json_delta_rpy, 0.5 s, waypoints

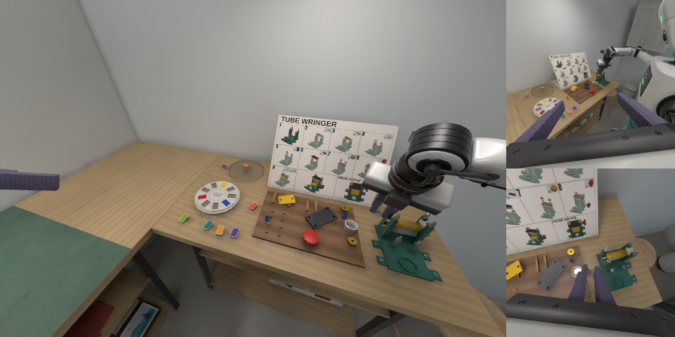R 495 -298 132, 36 -24 -90, -56 -83 0, 17. L 261 300 341, 44 -82 -38, -80 -54 25, 128. Base. Camera 157 9 488, 81 9 -58, 11 -99 0

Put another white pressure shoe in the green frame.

{"right": {"position": {"x": 19.2, "y": -57.2, "z": 12.4}, "rotation": {"roll": -0.2, "pitch": -0.4, "yaw": 19.4}, "grip": 0.00}, "left": {"position": {"x": 0.1, "y": -0.1, "z": 0.0}, "rotation": {"roll": 0.1, "pitch": 0.0, "yaw": 0.0}}}
